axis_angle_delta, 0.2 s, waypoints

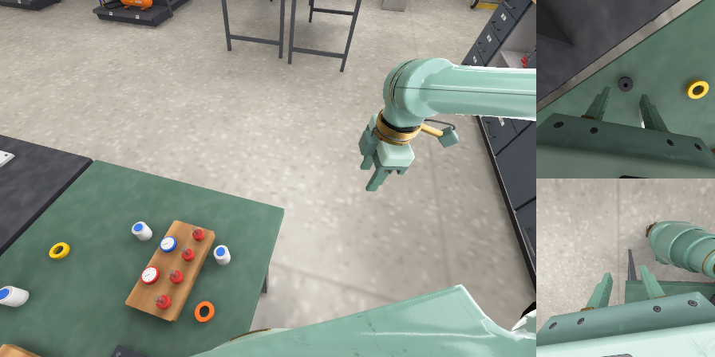R 371 -302 221, 1 0 -100, -97 26 -1, 48. L 399 604 62, -1 0 -100, 25 -97 0, 52. Base. Camera 106 -17 630, 59 -14 -79, -23 -97 0

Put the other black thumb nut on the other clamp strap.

right position: 0.0 0.0 0.0
left position: 0.0 0.1 -0.4; rotation: 0.83 -0.19 0.52 0.3
base: 0.0 0.0 0.0
